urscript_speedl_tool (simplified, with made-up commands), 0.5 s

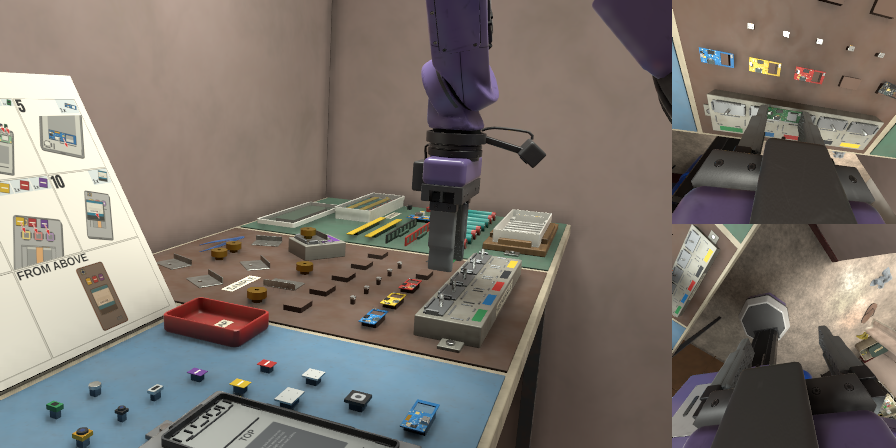R 509 -56 792, 0 100 0, 85 0 53, 94. L 143 189 717, 0 100 1, 42 -1 91, 45. Base. Camera 252, 1 21 98, 100 -3 0

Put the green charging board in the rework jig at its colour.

right: speedl(in_tool([0.000, 0.000, 0.000, 0.00, 0.00, 0.00]), a=5)
right: rq_move(0)
left: speedl(in_tool([-0.061, -0.119, 0.021, 0.00, 0.00, 0.00]), a=5)
left: rq_move(144)
set_base([0.000, 0.000, 0.000])
